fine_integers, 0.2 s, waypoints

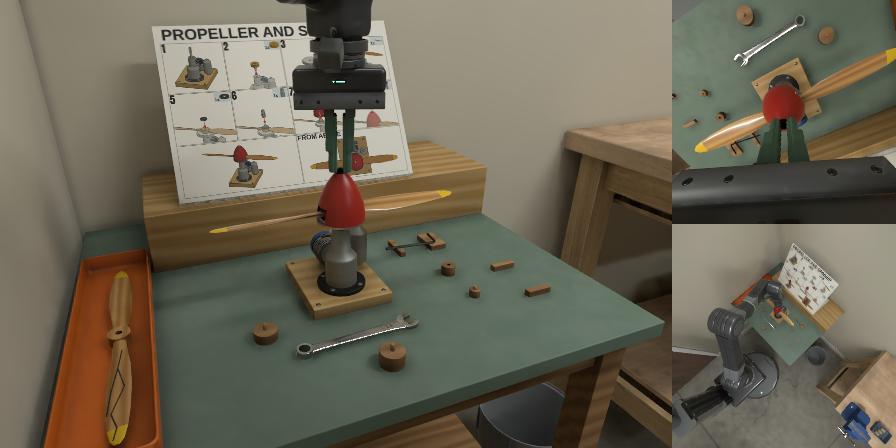R 584 194 205, 0 0 -100, 37 93 0, 7. Base. Camera 17 411 396, 85 -32 -42, -35 -94 -1
58442,19360,20550,5914,30842,2,724,0,0,0

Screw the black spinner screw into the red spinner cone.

58482,19367,20481,13191,28482,20,38,11,0,0
